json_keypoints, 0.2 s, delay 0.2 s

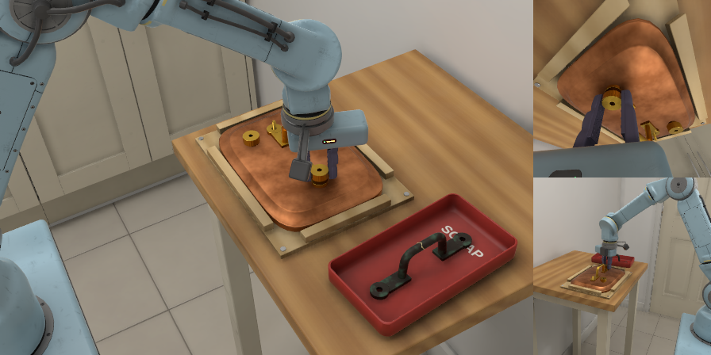R 542 -87 48, 0 0 -100, -92 39 0, 24. Camera 198 -744 709, 29 69 -67, 89 -45 -8
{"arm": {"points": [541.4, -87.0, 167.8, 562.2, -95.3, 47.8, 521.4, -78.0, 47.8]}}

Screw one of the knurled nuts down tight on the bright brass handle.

{"arm": {"points": [549.0, -79.4, 166.7, 553.9, -96.5, 46.8, 544.2, -63.3, 46.7]}}
